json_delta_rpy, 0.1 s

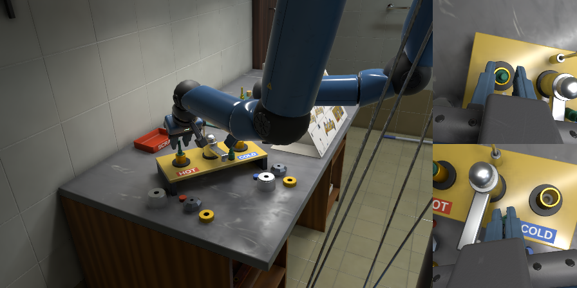R 506 31 116, 57 9 -81, 15 -99 0, 7. L 592 156 129, 55 -14 -82, -25 -97 0, 28. Base. Camera -235 653 601, 71 -54 -45, -63 -78 -5

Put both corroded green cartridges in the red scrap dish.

{"right": {"grip": 0.00}}
